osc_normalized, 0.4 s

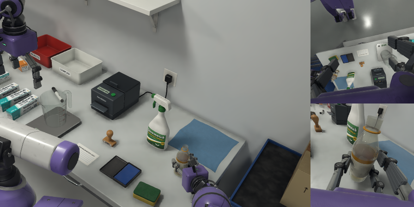R 745 -196 65, 59 75 -31, 79 -62 0, 53. L 344 229 476, 0 0 -100, 0 100 0, 128. Camera -159 -561 1071, 69 41 -60, 57 -81 11

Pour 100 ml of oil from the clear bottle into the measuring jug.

[-0.007, 0.008, 0.152, 0.000, 0.000, 0.000, 0.32, 0.000, 0.000, 0.000, 0.000, 0.000, 0.000, -1.00]
